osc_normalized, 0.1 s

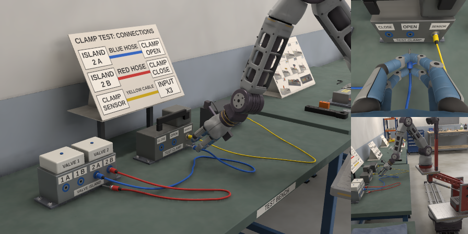R 818 153 71, 70 -10 -71, -15 -99 0, 0, tips 18 -4 145, 18 5 145, -18 10 146, -18 -9 146. Base. Camera 185 1427 620, 47 -83 -31, -87 -49 1

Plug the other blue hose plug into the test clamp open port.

[0.000, 0.000, 0.000, 0.004, 0.001, -0.002, 1.00, 0.000, 0.000, 0.000, 0.000, 0.000, 0.000, 0.000, 0.000, 0.000, 0.000, 0.000, 0.000, 0.000, 0.000, 0.000]
